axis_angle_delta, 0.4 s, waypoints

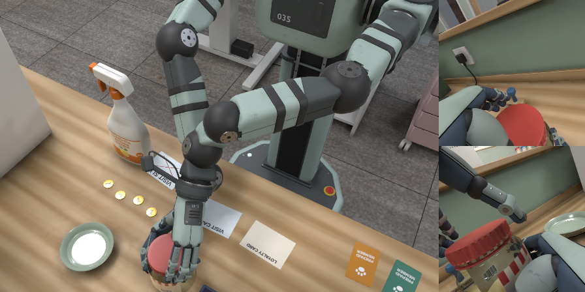R 705 9 48, 76 61 -22, 63 -78 4, 81, tips 13 -13 102, 19 85 106, 4 82 107, -10 81 104. L 709 13 115, 37 -31 -88, -72 -70 -5, 81, tips 12 15 101, 18 -94 102, 4 -95 103, -10 -94 99. Camera 925 256 803, -54 -32 -78, -51 86 -1

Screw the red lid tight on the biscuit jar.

right position: 0.0 -0.1 -0.1; rotation: 0.15 0.96 0.22 0.2; gripper: 6.9; thumb: -0.3 3.3 0.3; index: -0.1 -2.4 0.3; middle: 0.0 -1.4 0.0; ring: 0.0 -0.8 0.1
left position: 0.2 -0.2 0.1; rotation: 0.01 -0.01 1.00 23.0; thumb: 0.0 0.0 0.0; index: 0.0 0.0 0.0; middle: 0.0 0.0 0.0; ring: 0.0 0.0 0.0
